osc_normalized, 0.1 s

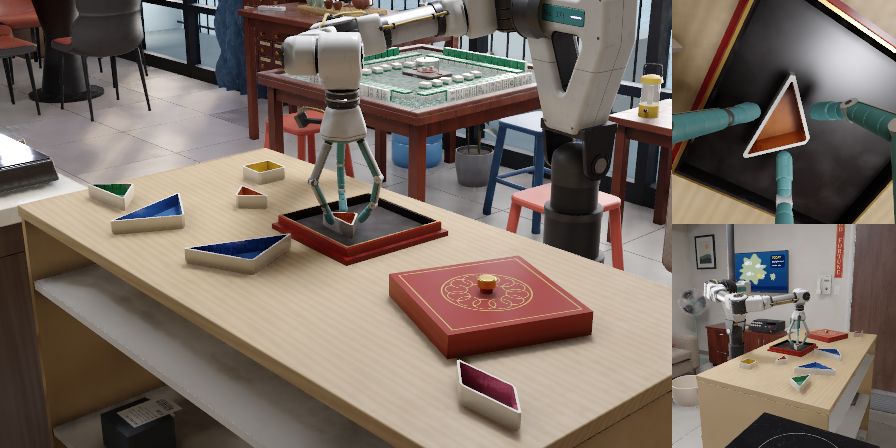R 563 -2 42, -2 -1 -100, -99 -11 2, 49, tips 0 -31 199, 27 16 199, -27 16 199. Base. Camera 1428 1460 652, -47 -81 -35, -86 50 -1

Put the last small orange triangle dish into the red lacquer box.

[0.012, -0.039, 0.071, 0.001, 0.001, -0.028, 0.44, 0.000, 0.000, 0.000, 0.000, 0.000, 0.000, 0.000, 0.000, 0.000, 0.000, 0.000, 0.000]
